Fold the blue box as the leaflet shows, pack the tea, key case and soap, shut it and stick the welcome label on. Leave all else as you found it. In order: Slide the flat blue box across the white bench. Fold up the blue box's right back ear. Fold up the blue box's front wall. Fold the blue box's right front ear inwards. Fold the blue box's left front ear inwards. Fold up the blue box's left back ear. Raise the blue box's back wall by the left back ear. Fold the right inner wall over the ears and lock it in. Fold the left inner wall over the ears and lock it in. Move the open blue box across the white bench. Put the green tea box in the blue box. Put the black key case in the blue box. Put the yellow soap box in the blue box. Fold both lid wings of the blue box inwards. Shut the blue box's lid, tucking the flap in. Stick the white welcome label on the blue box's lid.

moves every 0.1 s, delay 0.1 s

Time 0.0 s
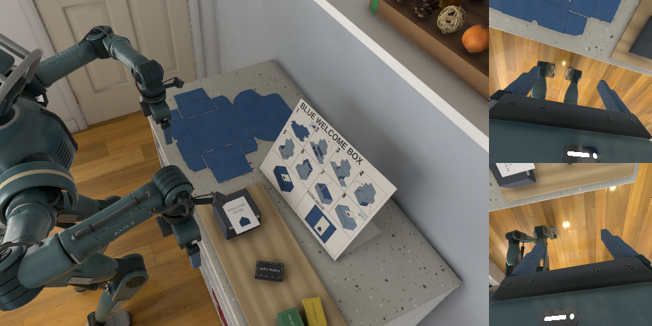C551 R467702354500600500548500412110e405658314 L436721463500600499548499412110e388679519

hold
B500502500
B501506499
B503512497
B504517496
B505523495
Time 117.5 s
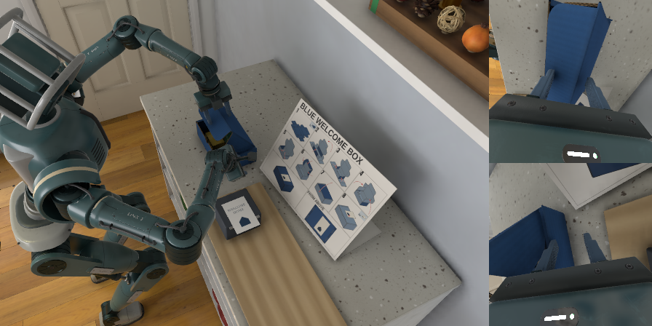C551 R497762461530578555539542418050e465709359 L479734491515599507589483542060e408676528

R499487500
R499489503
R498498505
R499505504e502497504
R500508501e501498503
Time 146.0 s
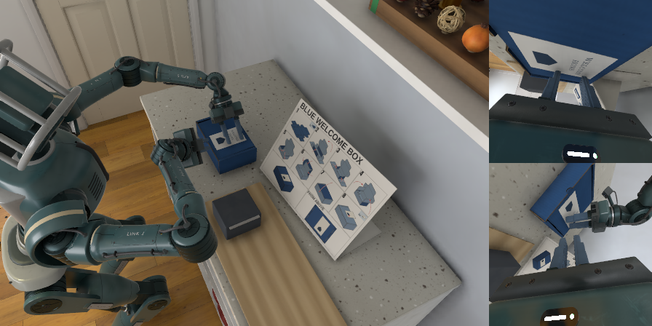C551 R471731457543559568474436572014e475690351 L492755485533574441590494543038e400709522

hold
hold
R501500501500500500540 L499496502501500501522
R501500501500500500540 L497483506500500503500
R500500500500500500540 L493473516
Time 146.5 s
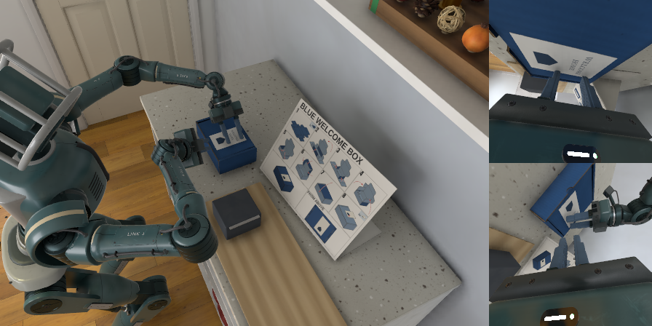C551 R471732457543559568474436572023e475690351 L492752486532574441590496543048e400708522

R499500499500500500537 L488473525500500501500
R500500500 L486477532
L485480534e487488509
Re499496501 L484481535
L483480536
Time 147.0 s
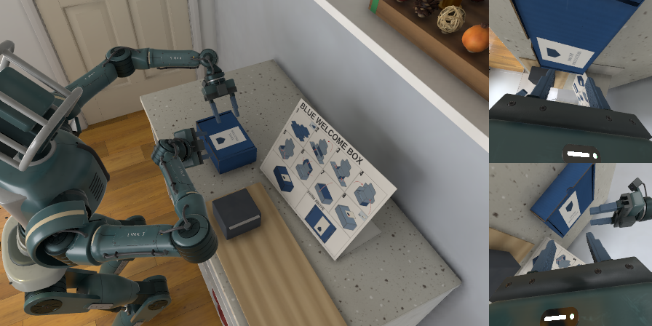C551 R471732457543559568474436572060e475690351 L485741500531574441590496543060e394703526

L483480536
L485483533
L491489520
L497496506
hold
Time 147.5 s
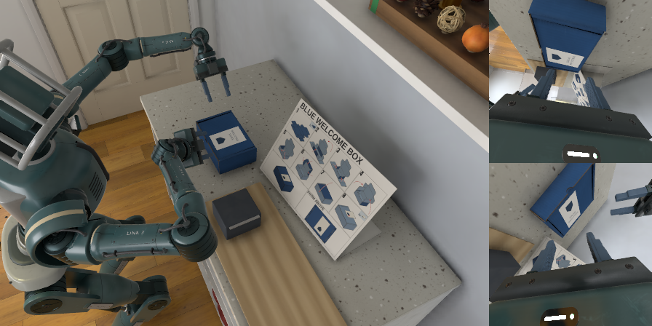C551 R471731457543559568474436572060e475689351 L478733515531574441590496543060e388699529

hold
hold
hold
hold
hold
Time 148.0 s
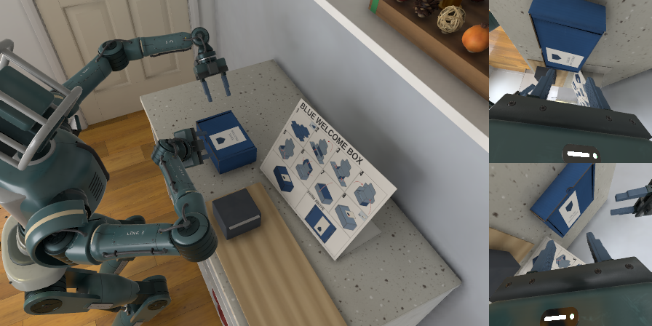C551 R471731457543559568474436572060e475689351 L478733515531574441590496543060e388699529

hold
hold
hold
hold
hold
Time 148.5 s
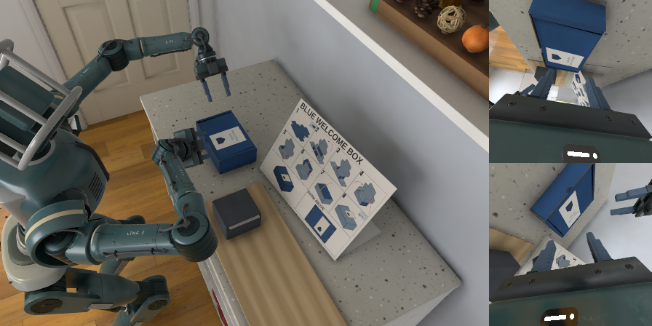C551 R471731457543559568474436572060e475689351 L478733515531574441590496543060e388699529

done
